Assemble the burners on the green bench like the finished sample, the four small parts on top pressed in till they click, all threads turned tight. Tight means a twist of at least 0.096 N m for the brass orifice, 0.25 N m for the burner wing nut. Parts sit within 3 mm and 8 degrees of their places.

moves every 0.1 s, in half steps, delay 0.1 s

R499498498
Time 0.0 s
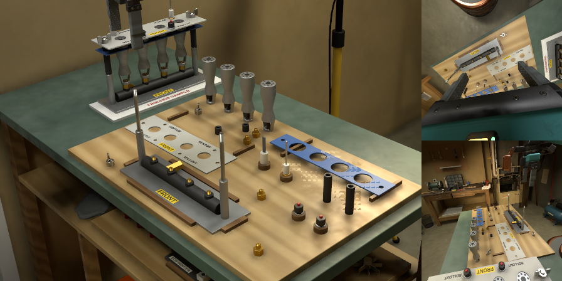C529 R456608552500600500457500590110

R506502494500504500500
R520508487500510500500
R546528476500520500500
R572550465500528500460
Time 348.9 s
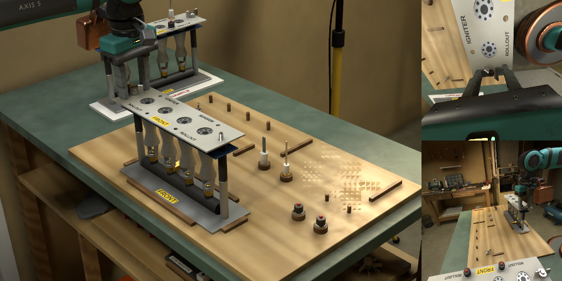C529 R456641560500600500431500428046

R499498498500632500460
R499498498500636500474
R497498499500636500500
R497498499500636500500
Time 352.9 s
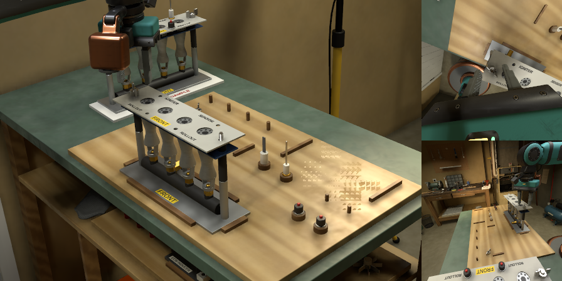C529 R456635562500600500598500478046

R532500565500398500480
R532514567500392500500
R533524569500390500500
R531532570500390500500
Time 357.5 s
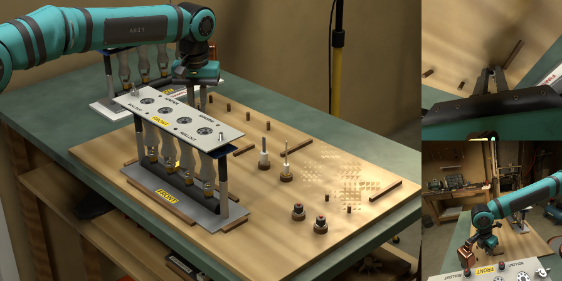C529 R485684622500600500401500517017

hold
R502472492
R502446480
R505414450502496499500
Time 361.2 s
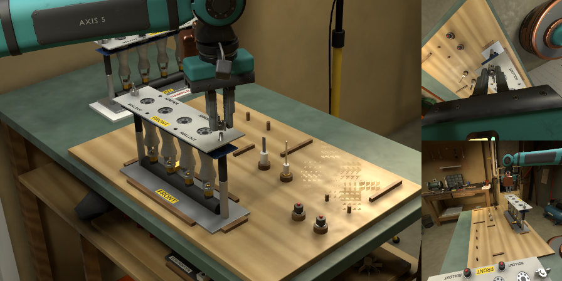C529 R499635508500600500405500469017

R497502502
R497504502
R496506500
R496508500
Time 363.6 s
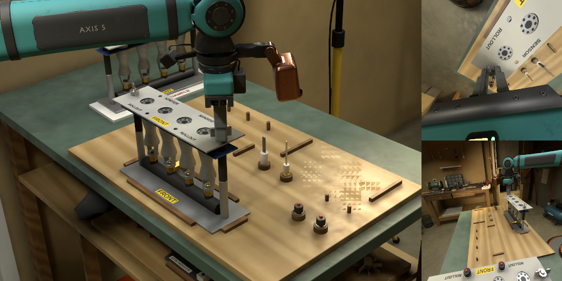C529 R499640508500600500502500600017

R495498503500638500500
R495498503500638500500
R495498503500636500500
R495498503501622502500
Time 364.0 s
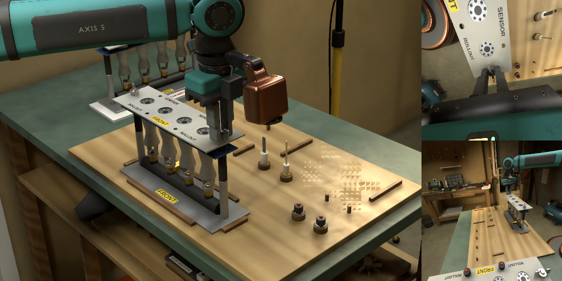C529 R499640508501600500582500557017

R497498502501544502500
R497498502501456502529
R498498504500390500500
R496498505500368500500
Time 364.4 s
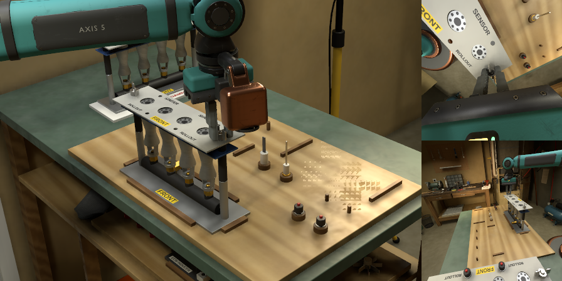C529 R499640508500600500591500542017

R496498505500362500500
R495498503500362500500
R495498503500362500500
R497498502500362500500
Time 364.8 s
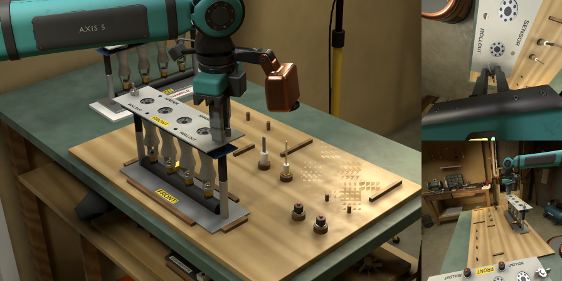C529 R498640508500600500530500595029

R498498501500364500500
R500498500501364502500
R497498499501364502500
R497498499500364500500
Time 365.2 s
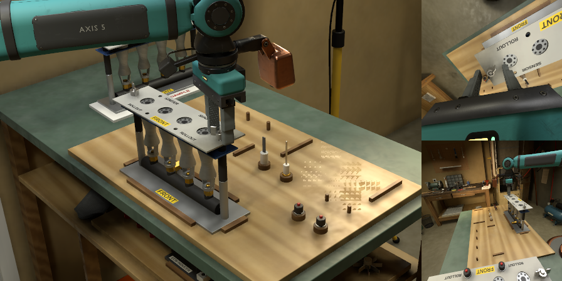C529 R498640508500600500448500586046

R497498499500364500500
R498496501500364500500
R498496501500364500500
R498498501500380500500
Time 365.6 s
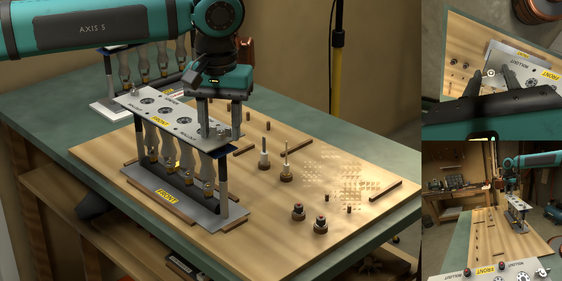C529 R498640508500600500402500519046

R496498500500458500500
R497498499501548502460
R497498499501612502460
R497498499500634500460
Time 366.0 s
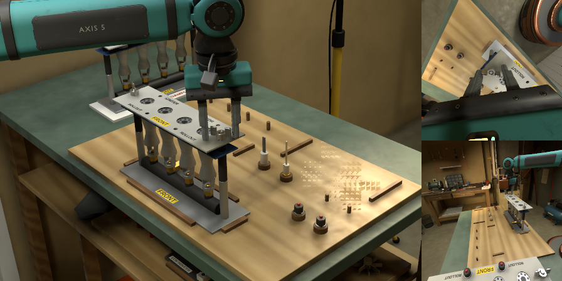C529 R498640508500600500400500493042

R496498500500636500490
R496498500500636500490
R497496502500636500490
R497498499499638498475
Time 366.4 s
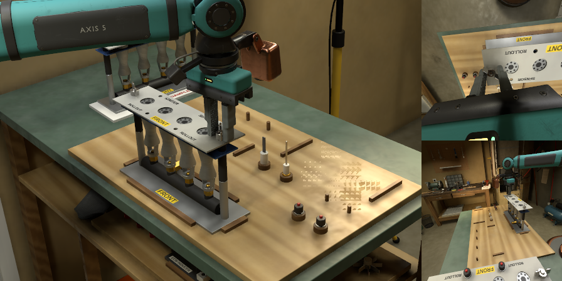C529 R498640508500600500435499576025

R496498500499612498500
R495498503499566498500
hold
hold
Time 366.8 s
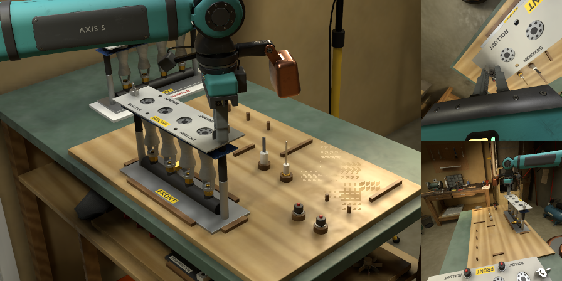C529 R499640508500600500488500599016

hold
R497498502500500500500
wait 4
R497498502500542500500
R497498502500586500500
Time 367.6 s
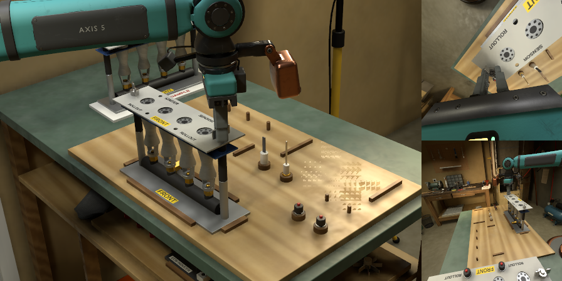C529 R499640508501600500491500600016

R497498502500620500500
R497498502500626500500
R497498502500626500500
R497498502500626500500
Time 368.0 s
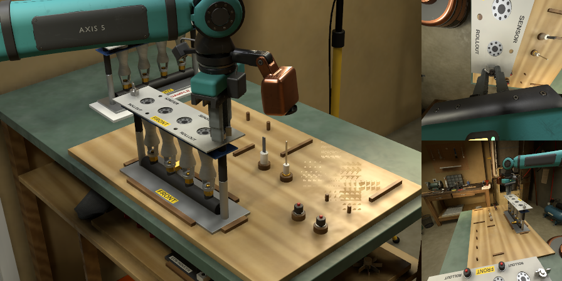C529 R499640508501600500557500582016

R497496502500628500500
R497496502500614500500
R497496502500538500500
R497496502500450500530
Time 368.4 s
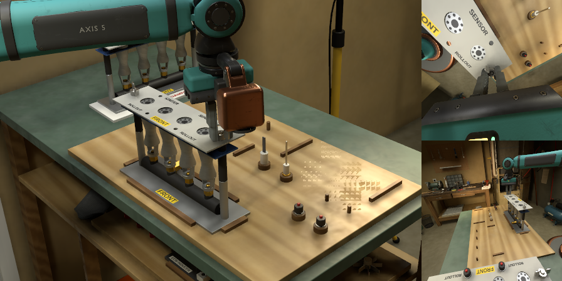C529 R499640508500600499597500523016

R498496504500386500500
R498498501500366500500
R498498501500364500500
R497498499500364500500
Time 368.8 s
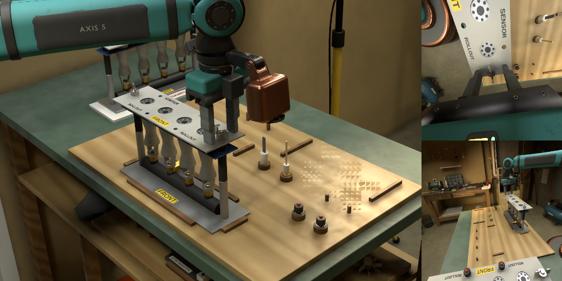C529 R499640508500600499565500576046

R497496499500366500500
R497498499500368500500
R498498501502372499500
R498498501502372499500
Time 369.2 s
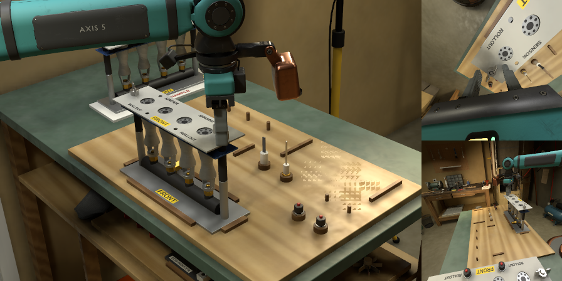C529 R499640508500600499489501599046

R497496499502370499500
R496496500500366500500
R496498500500364500500
R497498502500364500500
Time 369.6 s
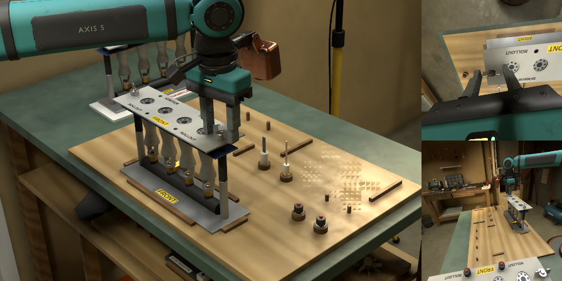C529 R499640508501600500420500560046

R498498501500364500500
R498498501500372500500
R498498501501440502500
R497498499501530502460
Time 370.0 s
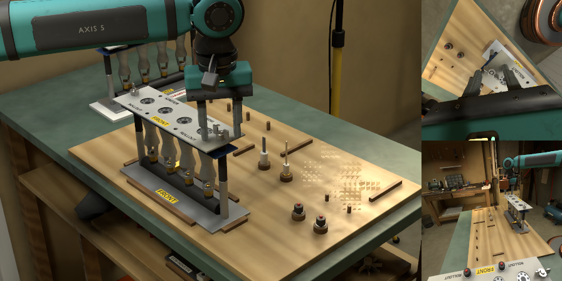C529 R499640508501600501400501492046

R497498499500602500460
R497498499500632500464
R498496501500636500500
R498496501500636500500
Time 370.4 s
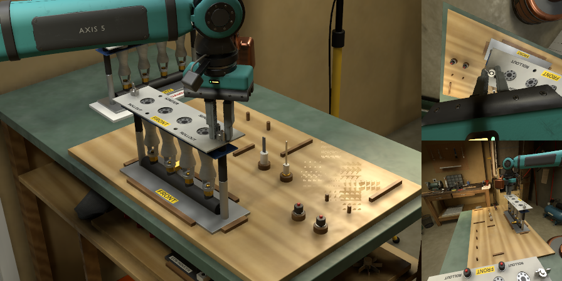C529 R499640508500600501408500539016

R498496501499634498500
R498496501499632498500
R497496502500630500500
R497496502500630500500
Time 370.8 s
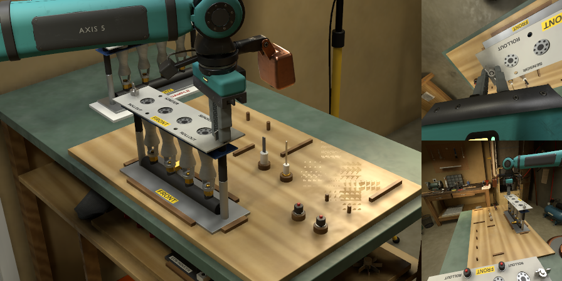C529 R499640508501600500466500594016

R497496502500632500500
R497496502500634500500
R497496502500634500500
R497496502500636500500
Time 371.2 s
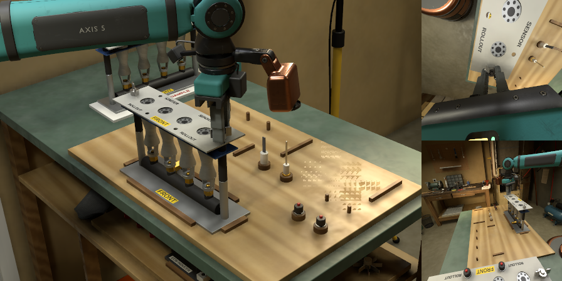C529 R499640508501600500535500594016

R497496502500636500500
R497496502500634500500
R497496502500576500500
R497496502500488500530
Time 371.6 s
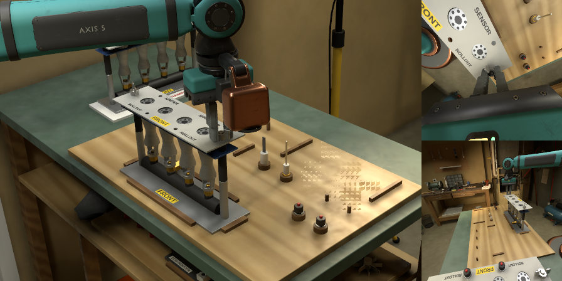C529 R499640508500600499596500528016

R498496504500410500500
R497496502500372500500
R498498501500364500500
R497498499500364500500
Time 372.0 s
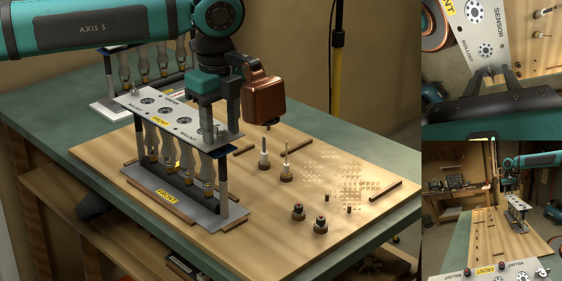C529 R499640508500600499579500562046

R498496501500366500500
R497496499500368500500
R497496499500370500500
R497498499502370499500
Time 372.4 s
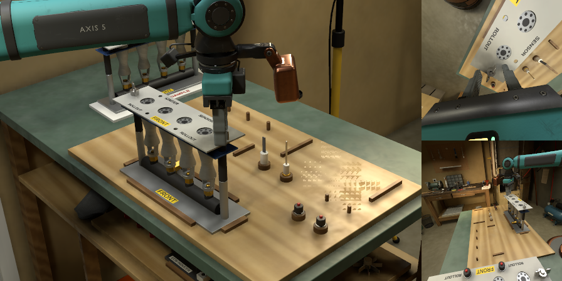C529 R499640508500600499497501600046

R498498501502370499500
R498498501502368499500
R498498501500366500500
R496498500500364500500
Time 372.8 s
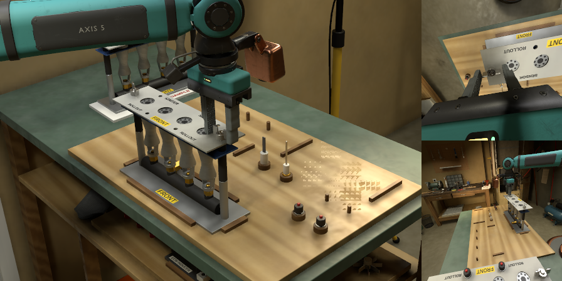C529 R499640508501600500426500567046

R496498500500364500500
R497498499500364500500
R498498501500406500500
R498498501501494502500
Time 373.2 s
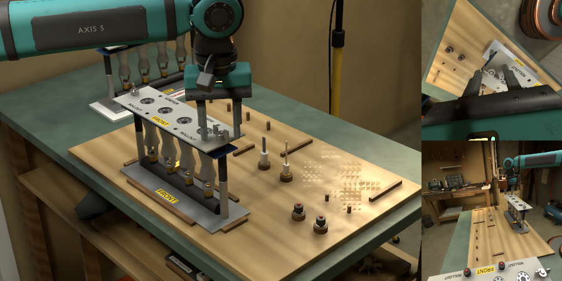C529 R498640508501600501401501490046

R498498501501578502460
R497498499500624500460
R497498499500636500460
R499498498499636498477
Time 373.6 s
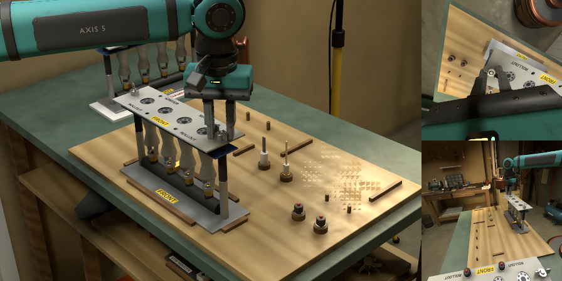C529 R499640508500600501405500531017

R498498501500636500500
R497496499500632500500
R496496500500632500500
R496496500499630498500
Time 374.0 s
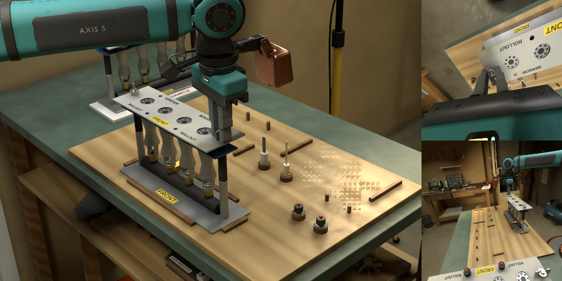C529 R499640508500600501458500591016

R497496502500630500500
R497496502500632500500
R497496502498634501500
R497496502498636501500
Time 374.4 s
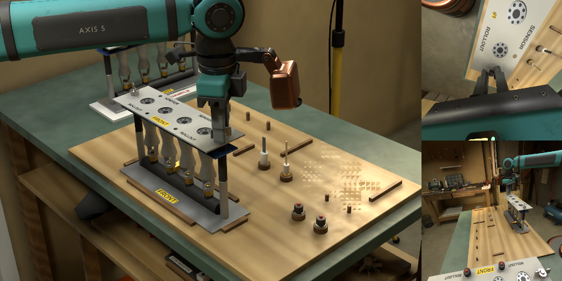C529 R499640508501600500527500596016

R497496502500636500500
R497496502500636500500
R497496502500622500500
R497496502500580500500
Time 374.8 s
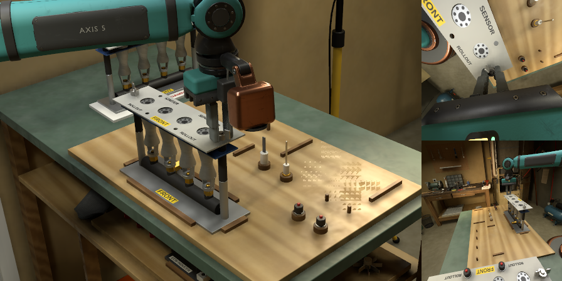C529 R499640508500600499594500535016

hold
R498496504
hold
hold
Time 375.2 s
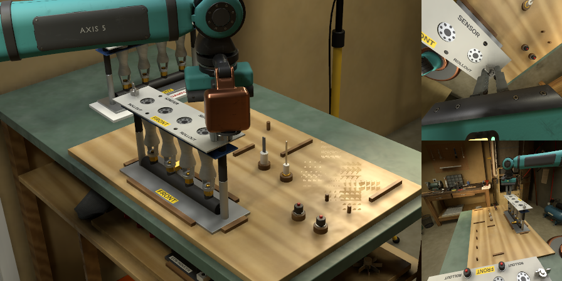C529 R499641508500600499599500510016

R498498501500500500500
hold
hold
hold
R498498501500500500500
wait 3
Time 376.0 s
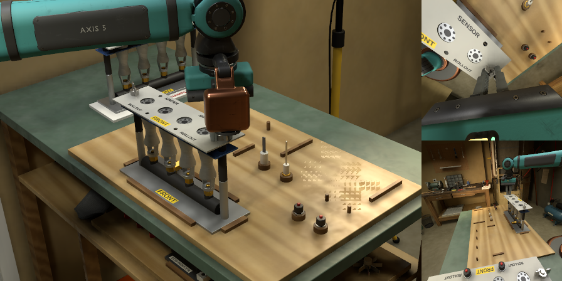C529 R499641508500600499600500509016

R498496501500500500530
R497496502500494500500
R497496502500460500500
R497496502500420500500
R498496501500390500500
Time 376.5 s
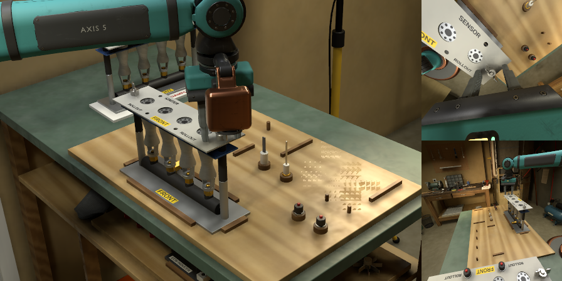C529 R499640508500600499599500516046

R498498501500380500500
R497498499502380499500
R497498499502380499500
R497496499502380499500
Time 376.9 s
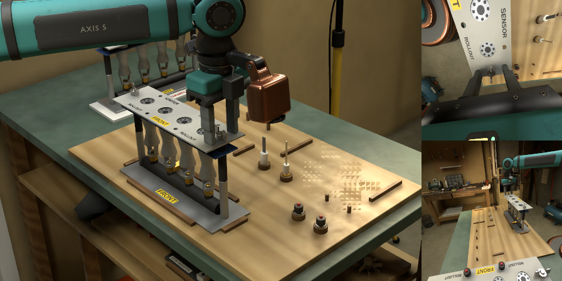C529 R499640508500600499565501576046

R498498501500378500500
R498498501500378500500
R497498499500378500500
R497498499500380500500
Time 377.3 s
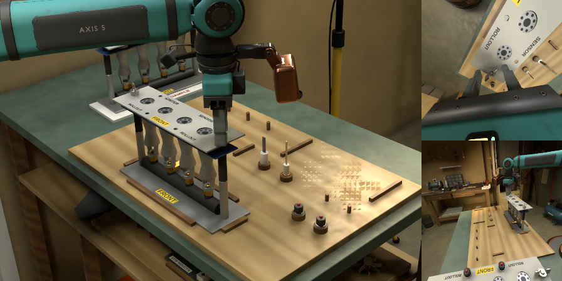C529 R499640508500600500497500600046

R497496499500380500500
R498498501500380500500
R498498501500378500500
R496498500501378502500
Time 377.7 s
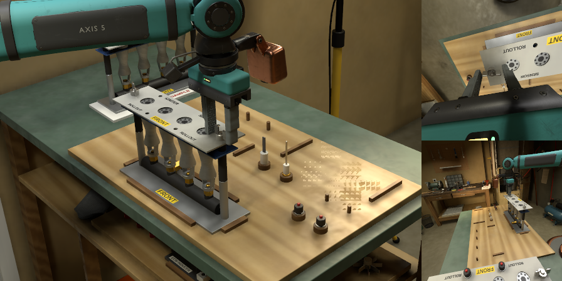C529 R499640508501600500430501571046

R496496500501378502500
R497498499501380502500
R498498501502394499500
R498498501500468500500
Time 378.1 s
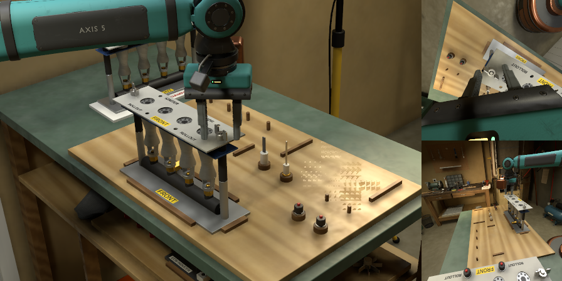C529 R498640508500600500400500504046

R498498501500552500460
R498498501500614500460
R498498501500632500462
R497496499500634500500
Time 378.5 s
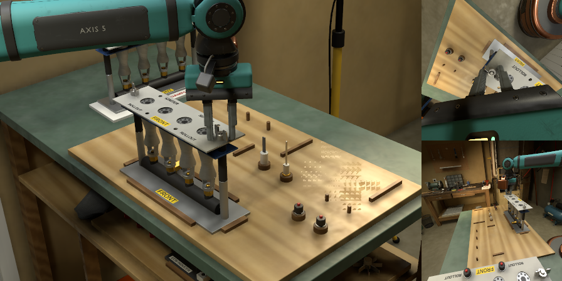C529 R499640508500600500400500503027

R497496499500632500500
R497496499499630498500
R497496499499630498500
R497496499499630498500
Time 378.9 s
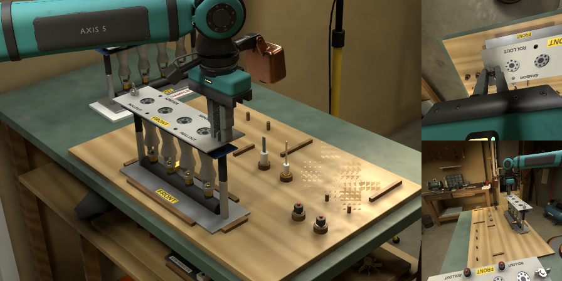C529 R499641508500600501441500581016

R496496500499630498500
R496496500500630500500
R496496500500632500500
R496496500500634500500
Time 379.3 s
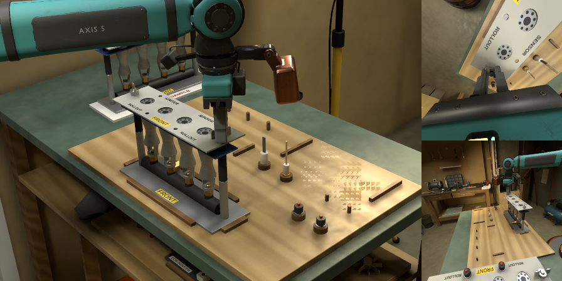C529 R499641508501600500518500598016

R497496502498636501500
R497496502498636501500
R497496502500632500500
R497496502500570500500
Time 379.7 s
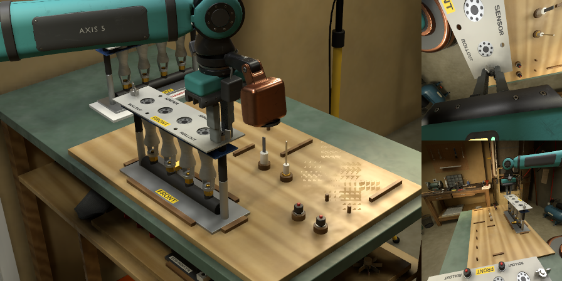C529 R499641508501600499579500562016

R497496502500480500530
R498496504500402500500
R497496502500370500500
R498496501500362500500
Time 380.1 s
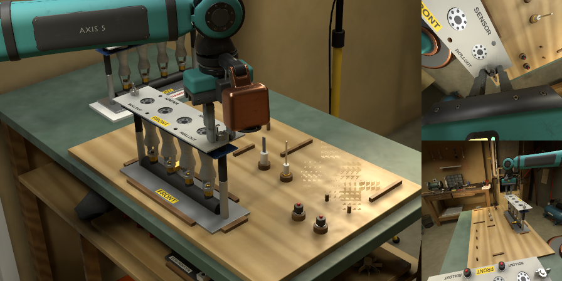C529 R499641508500600499593500537026

R497498499500364500500
R498498501500366500500
R497498499500368500500
R497498499500370500500
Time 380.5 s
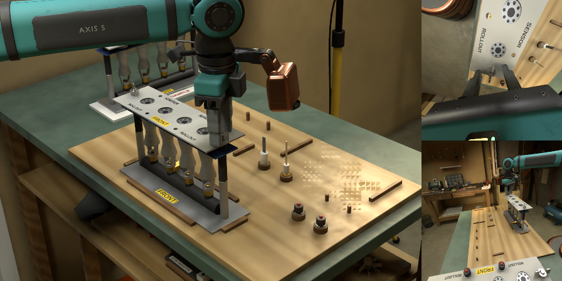C529 R499640508501600499535500594046

R497498499500370500500
R498498501500370500500
R498496501501370502500
R498496501501370502500
